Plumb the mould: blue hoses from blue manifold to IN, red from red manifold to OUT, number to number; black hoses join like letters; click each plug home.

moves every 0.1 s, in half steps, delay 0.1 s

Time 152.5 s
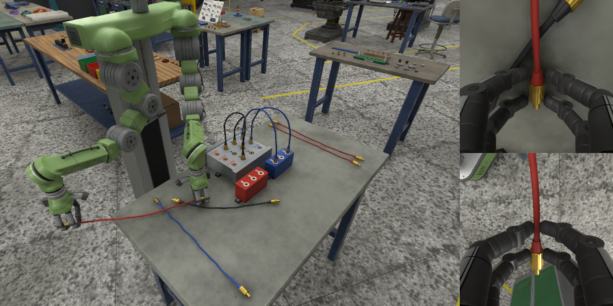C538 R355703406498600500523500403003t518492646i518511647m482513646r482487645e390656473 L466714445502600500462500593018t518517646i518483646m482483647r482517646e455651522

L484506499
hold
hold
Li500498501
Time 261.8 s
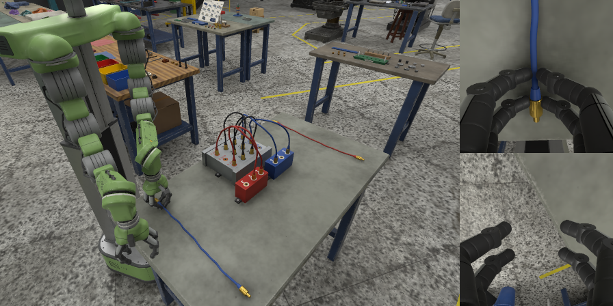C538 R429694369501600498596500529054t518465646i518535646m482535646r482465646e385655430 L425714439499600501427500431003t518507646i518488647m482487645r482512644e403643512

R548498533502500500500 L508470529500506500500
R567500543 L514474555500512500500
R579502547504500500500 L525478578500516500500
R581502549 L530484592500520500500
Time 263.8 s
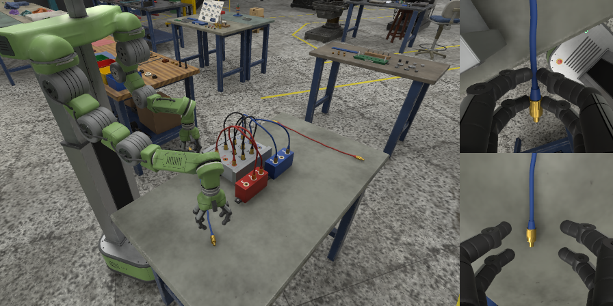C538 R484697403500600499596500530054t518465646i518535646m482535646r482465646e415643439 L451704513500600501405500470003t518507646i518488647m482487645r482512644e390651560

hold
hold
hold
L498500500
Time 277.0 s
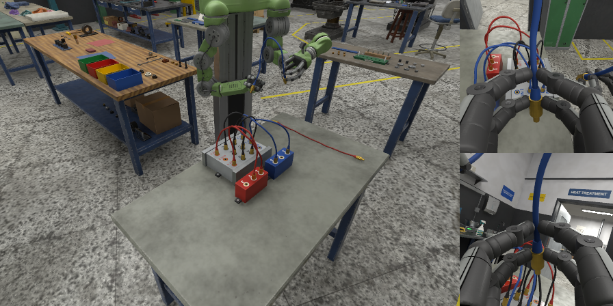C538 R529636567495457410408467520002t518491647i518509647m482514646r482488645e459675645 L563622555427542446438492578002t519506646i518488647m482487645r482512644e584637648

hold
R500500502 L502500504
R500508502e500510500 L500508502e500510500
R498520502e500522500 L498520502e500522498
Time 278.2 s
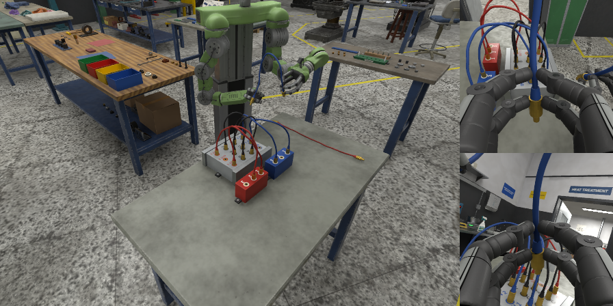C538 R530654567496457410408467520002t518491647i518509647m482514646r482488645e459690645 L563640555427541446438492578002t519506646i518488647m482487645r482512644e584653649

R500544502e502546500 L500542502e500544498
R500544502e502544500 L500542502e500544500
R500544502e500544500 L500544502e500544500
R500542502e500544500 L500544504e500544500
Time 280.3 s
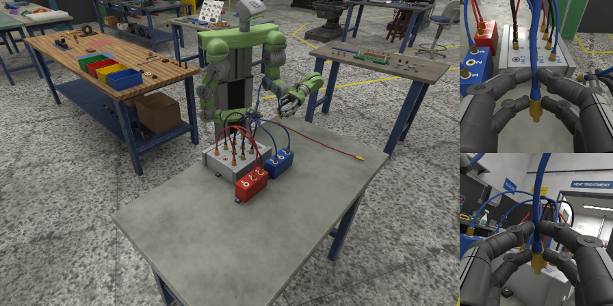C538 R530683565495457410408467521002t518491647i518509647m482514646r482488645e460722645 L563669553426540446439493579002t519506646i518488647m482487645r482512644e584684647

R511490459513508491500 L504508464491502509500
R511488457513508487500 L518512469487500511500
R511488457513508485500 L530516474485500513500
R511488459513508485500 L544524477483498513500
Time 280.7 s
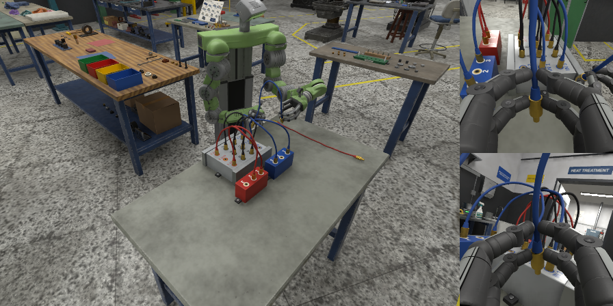C538 R532681556487465407407472523002t518491647i518509647m482514646r482488645e470724643 L565671545423532445440493580002t519506646i518488647m482487645r482512644e586685643

R509490460513508483500 L554526475481498513500
R509490460511508481500 L560528470479496511500
R509490458511508481500 L560528464479494511500
R509488458511506483500 L551524455481492511500
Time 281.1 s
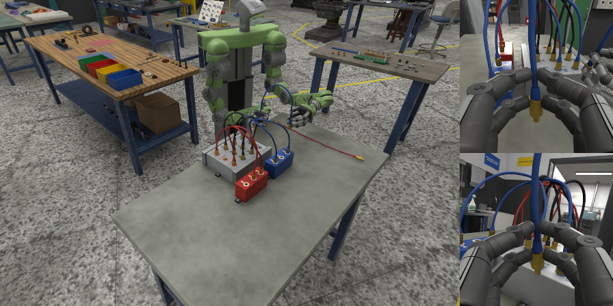C538 R534680547478476406405482527002t518491647i518509647m482514646r482488645e482724638 L576676539421517441440499580002t519506646i518488647m482487645r482512644e590689642

R509486458511506481500 L538518446483492511500
R509484458511506481500 L514510435485492509500
R509484456511506483500 L491502425489490507500
R509486454511506485500 L465492418494490506500
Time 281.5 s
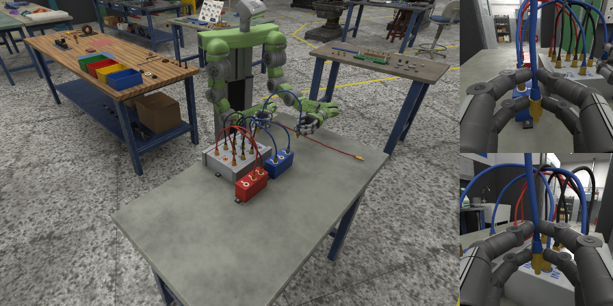C538 R536677537471487405405492531002t518491647i518509647m482514646r482488645e493722632 L583679527424504436436503577002t519506646i518488647m482487645r482512644e595689636

R507488454511506485500 L444486414498490506500
R503492458511506487500 L427484417500490506500
R499498458509504491500 L419488425502492504500
R493508455506502494500 L424498437502494502500
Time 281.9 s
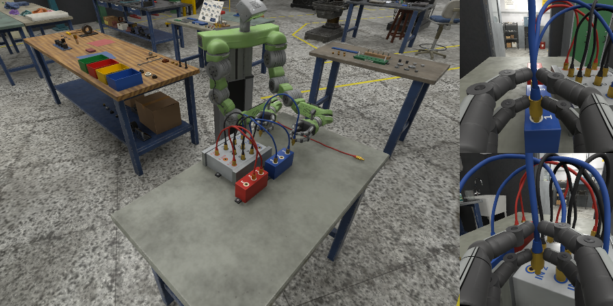C538 R537676528465497406406499535002t518491647i518509647m482514646r482488645e503718624 L572677509428500431431501572002t519506646i518488647m482487645r482512644e591684625

R485516455 L433508448502494500500
R481520455502500498500 L441516454m500553450r500449453
R479520455 L447516458i500556442m500547455r500455458
R482514467 L452512467m500546457r500455460
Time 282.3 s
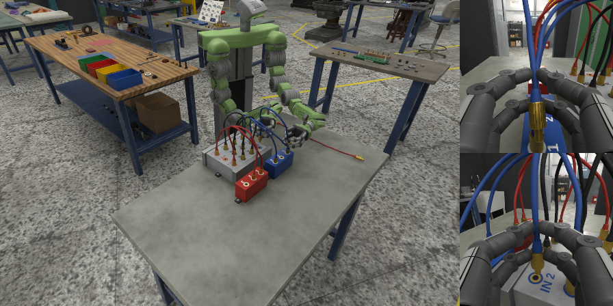C538 R536679519464500407407500536002t518491647i518509647m482514646r482488645e505717620 L564679500430501429429500570002t519506646i518488647m482494641r482507640e587681619

hold
Lm500545459
hold
Lm500545460r500454462
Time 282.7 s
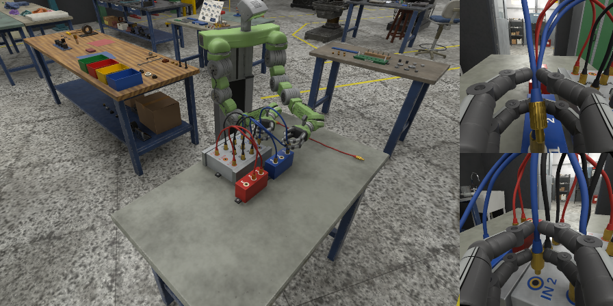C538 R534680516465500406406500535002t518491647i518509647m482514646r482488645e504717618 L563680499431503428428500570002t519506646i518488647m482494640r482508639e586679617

hold
R493504491
R489506489
R487506487
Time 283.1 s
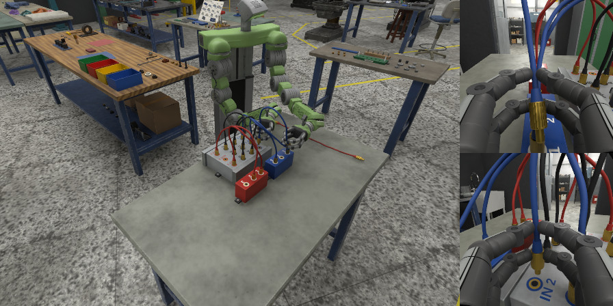C538 R534680516465500406406500535002t518491647i518509647m482514646r482488645e504717618 L563680499431503428428500570002t519506646i518488647m482494640r482508639e586679617

R487508485
hold
R491506489
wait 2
L486500497
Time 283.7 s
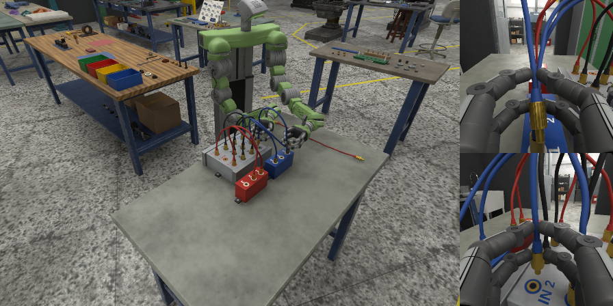C538 R533680515464500407407499536002t518491647i518509647m482514646r482488645e504717618 L563680499431503428428500569002t519506646i518488647m482494640r482508639e586679617

L515494517
L532488532m500545459
L547486549m500545457r500453459
L562490564m500545454r500454456
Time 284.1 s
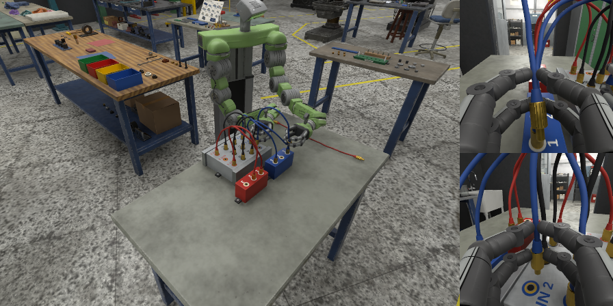C538 R532681514463501407407500537002t518491647i518509647m482513646r482488645e504717618 L566678502430502429429500570002t519506646i518488647m482495643r482508642e587682620

L570494571r500453453
L564494564m500542455
L543498551m500541459r500455455
L518500527
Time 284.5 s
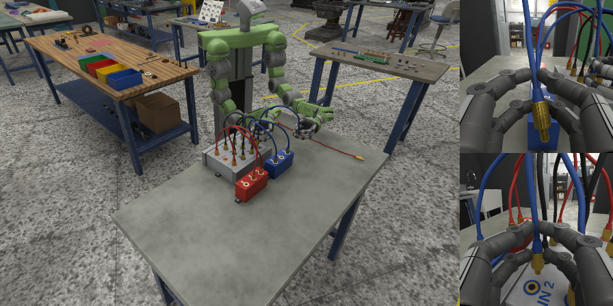C538 R533681515463501407407499537002t518491647i518509647m482514646r482488645e504717618 L581677516430500428428500570002t519507646i518488647m482498641r482506643e593688631

hold
L496498502t500459467i500554451m500538466r500458462
Lt500463473i500549460m500533474r500463470
Lt500468479i500544469m500527481r500469478
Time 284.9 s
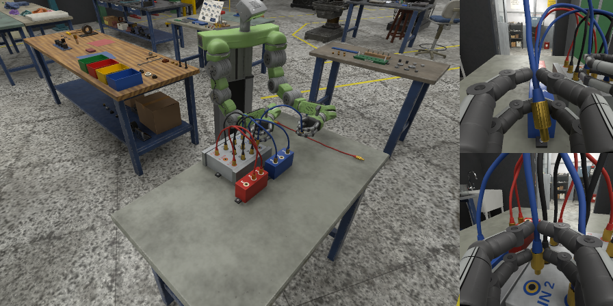C538 R533681514464501407407499536002t518491647i518509647m482514646r482488645e504717618 L583677519430500429429500570002t519507646i518488647m482498641r482506643e593688632

Lt500473484i500537477m500520488r500476485
L494500498t500475486i500535480m500518490r500478487
L492500497m500518489
Li500535479
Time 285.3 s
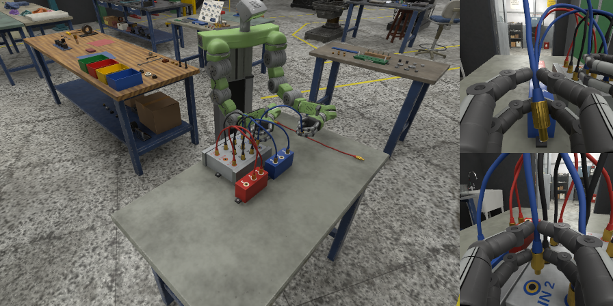C538 R533681514464501407407499536002t518491647i518509646m482514646r482488645e504717618 L583677519430500429429500570003t519507647i518488647m482497642r482506643e593688632

Lt500474485
hold
hold
hold
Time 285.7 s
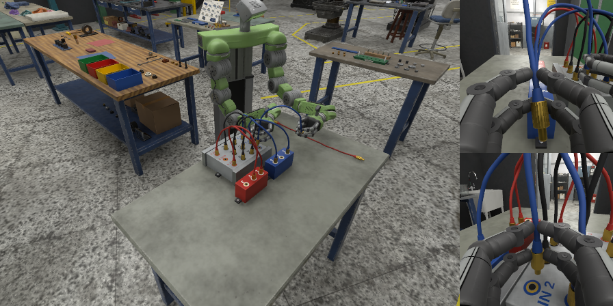C538 R533681514464501407407499536002t518491647i518509646m482514646r482488645e504717618 L582677518430500429429500570003t519507647i518488647m482497642r482506643e593688632

hold
hold
R494498496
R494492498498498500500 L498498502
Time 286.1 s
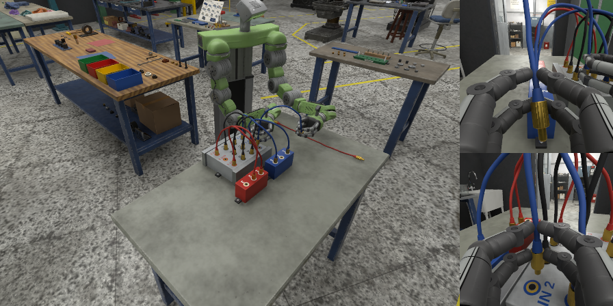C538 R533681514464501407407499536002t518491647i518509646m482514646r482488645e504717618 L582677518430500429429500570003t519507647i518488647m482496642r482506643e593688632

R501488510494492502500 L509502515504502496500
R508484525488484505500 L522504528507502492500
R517484541484476507500 L528504538511502487500
R529490552483468509500 L527500540517504479500
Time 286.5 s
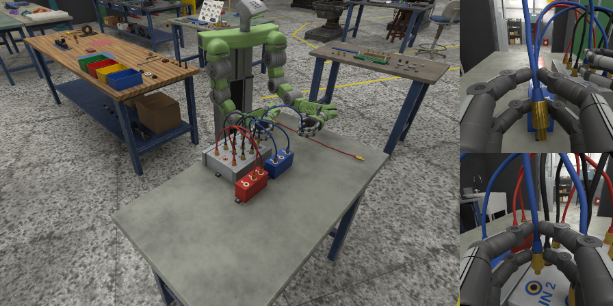C538 R534679516468497405405499532002t518491647i518509646m482514646r482488645e502718620 L585678521429504429429500571003t519507647i518488647m482496642r482506643e594688633

R536496559481462509500 L528504538522504473500t500472483i500538476m500522486r500475484
R540500559479458509500 L530504534522504469500t500468479i500543469m500527480r500470478e514466499
R540504559478456507500 L528508534520502467500t500464475i500548463m500532475r500465473e510466501
R540504561476454506500 L528506536520502465500t500461471i500551456m500536470r500461467
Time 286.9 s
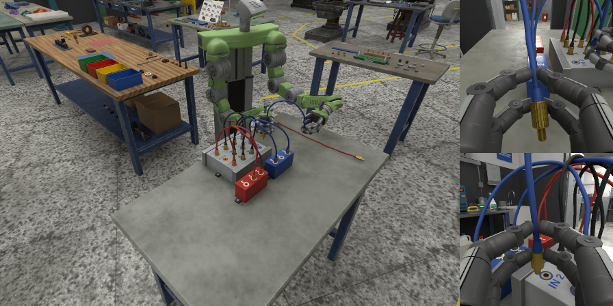C538 R543677529497482402400496504002t518491647i518508646m482514646r482488645e487723634 L592680529431528434431503573003t519507647i518488647m482497641r482506643e597682635

R540508563476454506500 L529510540518502463500t500458466i500554449m500539464r500457461
R540506563478452507500 L529508540516502463500t500455460i500557441m500542457r500455454
R540506563478452507500 L529510542514502463500m500542458
R540506563480452507500 L531508544514504463500t500455461
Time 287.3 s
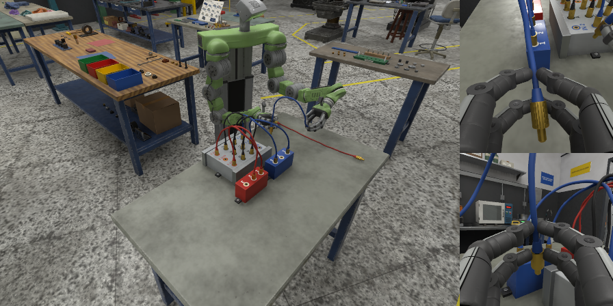C538 R551678540526469409403491476002t518491647i518508646m482514646r482488645e477724642 L597682536439550438433510574003t519507647i518488647m482498641r482506643e598679636

R538508561481450509500 L533510544513504461500i500557442m500541459
R534508556483452511500 L533510544513504461500r500455455
R527510544487460513500 L526508538510504469500
R520502533491470511500 L518506529508504474500
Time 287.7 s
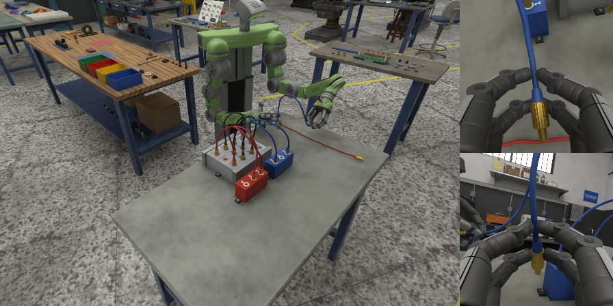C538 R560680554557460428418480446002t518491647i518508646m482514646r482488645e469725649 L605685546454570445439520577003t519506646i518488647m482498641r482506643e597676638

R516496527491474507500 L515506523505504478500t500457464i500556446m500540463r500456458
R516496527491474507500 L517504523505504478500t500461470i500552455m500535470r500461466
R518494535489468511500 L522506532506506472500t500465476i500547464m500530478r500466474
R521496543493462520500 L527506542508506464500t500470482i500541473m500523485r500473482
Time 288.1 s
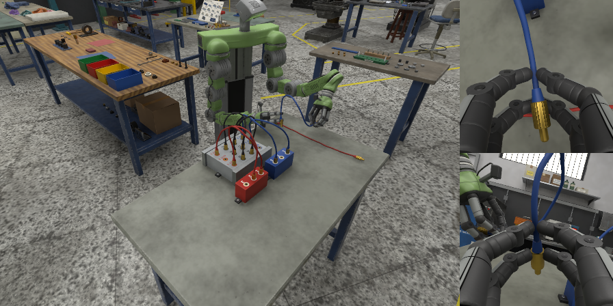C538 R564681560573462443432472432002t518491647i518508646m482514646r482488645e469726651 L609687551466579449445527579003t519506646i518488647m482498641r482506643e596676640

R523496548494458526500 L529508546511508459500t500472484i500538477m500520488r500476485
R523496546496458528500 L529508546511510459500t500468479i500543470m500526482r500470479
R521494543498462528500 L531510544511510459500t500464475i500548463m500531477r500465473
R521494541500464530500 L531510544511508461500t500461470i500552456m500536471r500460467
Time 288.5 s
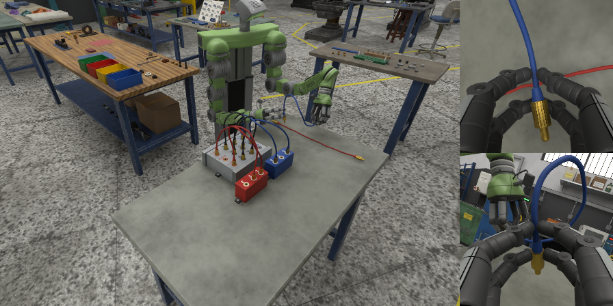C538 R569680570591473467458460418002t518491647i518508646m482514646r482488645e473727650 L616689560486589456458535584003t519507647i518488647m482497641r482507643e593677643

R523492544500468528500i500445441 L531508544510508467500t500458465i500555448m500539464r500457460
R525492544502474524500 L531508544510506475500t500455460i500557441m500542458r500454454
R522494537501482516500 L526506536505504484500t500456462i500556444m500540461r500455457
R514496525501490510500 L517504523503502492500t500460469i500553454m500536470r500459465
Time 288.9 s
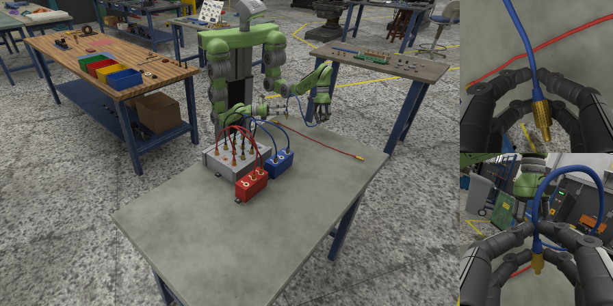C538 R574680579599491488485455412002t518491647i518508646m482514646r482488645e478728642 L623691569505593462471537588003t519506647i518488647m482498640r482506643e590680646

R507498512 L509500513t500465475i500548463m500530477r500465473
Lt500469481i500542472m500524485r500471481
Lt500475486i500536479m500517490r500478487
R498498502
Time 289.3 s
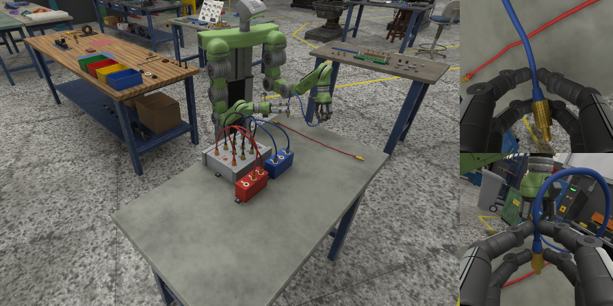C538 R577680583600496492491455411002t518491647i518508646m482514646r482488645e480727640 L626692572508593463474537589003t519507647i518488647m482498641r482507643e590681647

Lt500474485
hold
hold
hold
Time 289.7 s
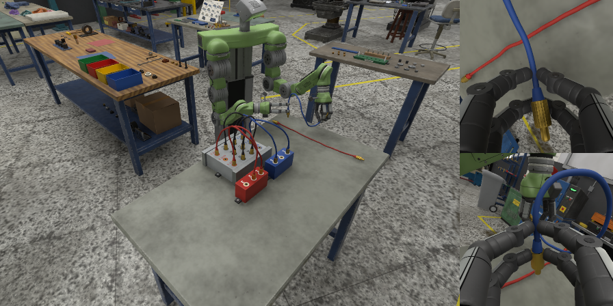C538 R576680583600496492491455411002t518491647i518508646m482514646r482488645e480727640 L626692572508593463473537589003t519507647i518488647m482497641r482507644e590681647

R500498502
R502496506
R503496508 L500498502
R505496508
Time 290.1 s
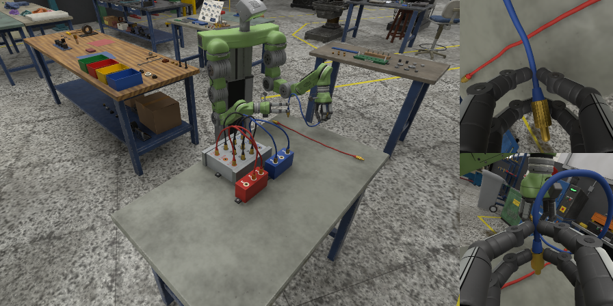C538 R577679583600495492491455411002t518491647i518508646m482514646r482488645e480727640 L626692572508593463473537589003t519507647i518488647m482497641r482507644e590681647

L500498504
hold
hold
hold
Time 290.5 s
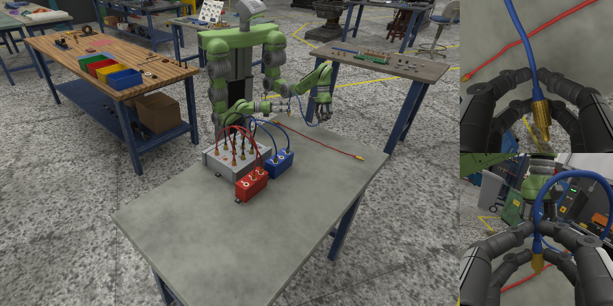C538 R578679584600496492491455411002t518491647i518508646m482514646r482488645e480727640 L626692572508593463473537589003t519507647i518488647m482497641r482507644e590681648

B499499495
B496497482
B491494464
B486492448
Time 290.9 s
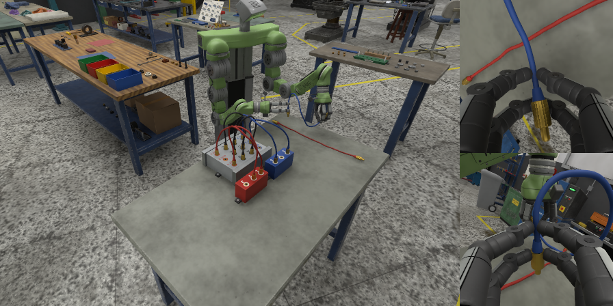C538 R574679582599496489488455411002t518491647i518508646m482514646r482488645e476727643 L622692569507593463476537590003t519507647i518488647m482497641r482507644e587681645

B483491437
B482490432
L500498502 B483490432
B484491438
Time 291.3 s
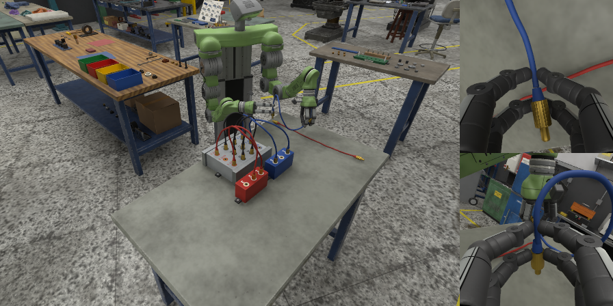C538 R552679579596495474475455414001t518491647i518508646m482514646r482488645e466727652 L597692558501593462491537592003t519507647i518488647m482497641r482507644e576681639

B487493448
B491495464
B496497483
hold
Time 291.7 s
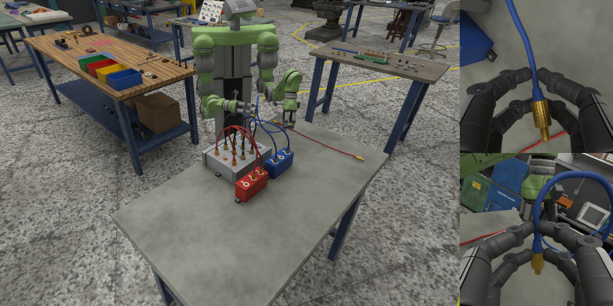C538 R530679578591495459461455419001t518491647i518508646m482514646r482488645e457727664 L571692550495593463505537593003t519507647i518488647m482497641r482507644e563681633

hold
hold
hold
hold
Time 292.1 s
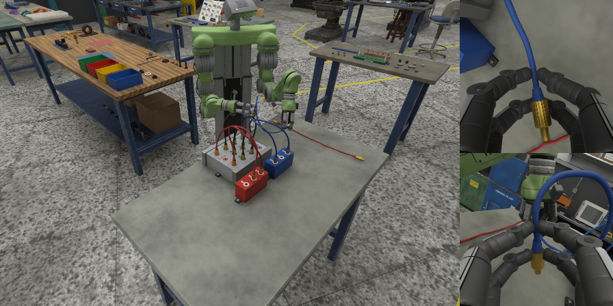C538 R530679577591496459461455419001t518491647i518508646m482514646r482488645e457727664 L572692550495593463505537593003t519507647i518488647m482497641r482507644e563681633

hold
hold
hold
hold
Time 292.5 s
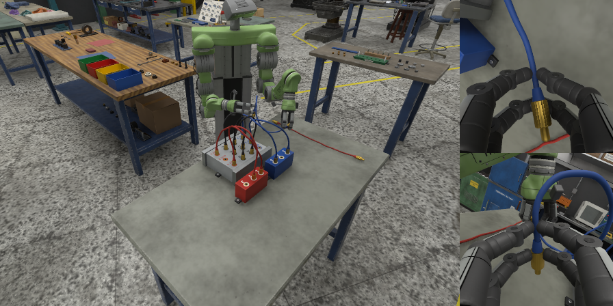C538 R530679578591496459461455419001t518491647i518508646m482514646r482488645e457727664 L572692550495593463505537593003t519507647i518488647m482497641r482507644e563681633

hold
L502498502
R506502498 L522500503
R514508495500500498500 L546502503502500498500
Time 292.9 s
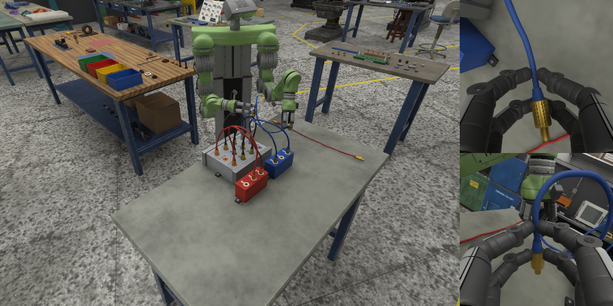C538 R530679577591496459461455419001t518491647i518508646m482514646r482488645e457727664 L573692550495593463505537593003t519507647i518488647m482497641r482507644e564681633

R533512492501504490500 L572504503504500496500
R551514493501508480500 L588506502506498494500e533480492
R558514496500514472500 L590508500509498493500e533474490
R556514496500520466500e483500521 L586506500509498493500t500470481i500541472m500524484r500472481
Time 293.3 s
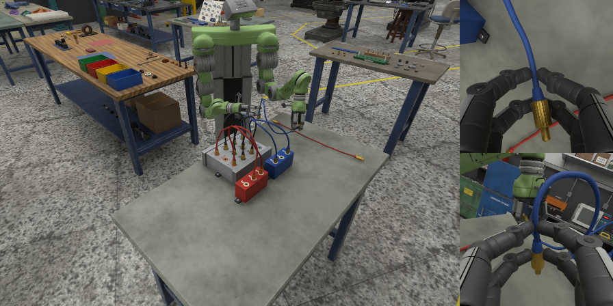C538 R538682576589487456455460420001t518491647i518508646m482514646r482488645e456728665 L588694550498594466506534594003t519507647i518488647m482497641r482507644e569679632

R549516493503524460500 L584506500511498493500t500466477i500546466m500529479r500466476
R541516493505526460500 L582506499512498493500t500462472i500550459m500534473r500462469
R529520490510522471500 L572508501512498495500t500459467i500553451m500537467r500458463
R517516489511518479500 L562504500510500495500t500456463i500556445m500540462r500455457
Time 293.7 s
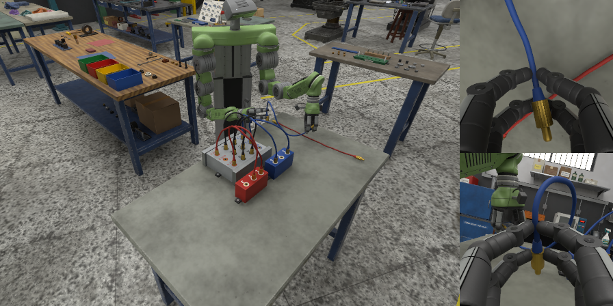C538 R548685574574467441434477429001t518491647i518508646m482514646r482488645e454728667 L606696550502597475506525597003t519506647i518488647m482498641r482507643e576674628

R507508492511512487500 L544502501506500496500t500455460i500557441m500541459r500454454
R502502496509506493500 L530500502504500496500t500458465i500555448m500538466r500457460
R498496498508504499500 L524500504504498496500i500555449
R498502496510504503500i500446442 L524502504504498498500t500462472i500551458m500533474r500462469
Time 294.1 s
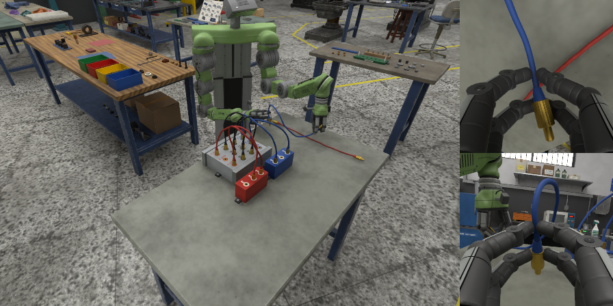C538 R550687572567466434427487432001t518491647i518508646m482514646r482488645e454725666 L615697550503598480506520598003t519506647i518488647m482498640r482507643e581670625

R497500492512504507500 L530498502504500498500t500467478i500545467m500527481r500468477
R495502490515502511500 L534504502506500498500t500472483i500539476m500520488r500474484
R491502487519500517500 L536502502506500498500t500474486i500536479m500517491r500478487
R489490485523498524500 L536496502506498498500t500474485
